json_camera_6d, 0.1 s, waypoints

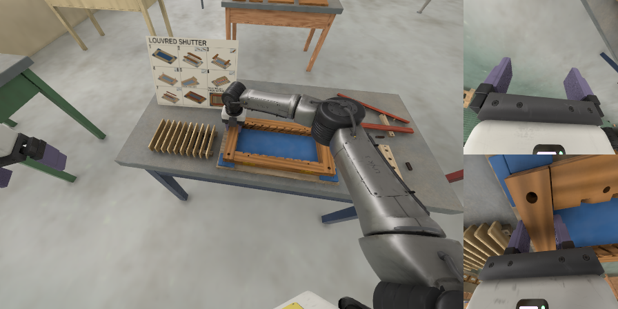R 10 -125 705, 0 50 87, 99 14 -8, 43. L -423 30 325, 0 50 86, 93 -31 18, 94. Base. Head -21 60. Camera 586, 0 -50 -87
{"right": {"position": [0.010, -0.125, 0.705], "rotation": [0.160, -0.855, 0.493, 0.987, 0.137, -0.083], "gripper": 0.043}, "left": {"position": [-0.423, 0.030, 0.325], "rotation": [-0.358, -0.807, 0.470, 0.934, -0.310, 0.179], "gripper": 0.094}, "base": [0.000, 0.000, 0.000], "head": [-0.364, 1.046]}

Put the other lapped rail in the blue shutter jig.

{"right": {"position": [0.012, -0.122, 0.709], "rotation": [0.160, -0.861, 0.483, 0.987, 0.140, -0.078], "gripper": 0.032}, "left": {"position": [-0.423, 0.030, 0.325], "rotation": [-0.358, -0.807, 0.470, 0.934, -0.310, 0.179], "gripper": 0.094}, "base": [0.000, 0.000, 0.000], "head": [-0.363, 1.046]}
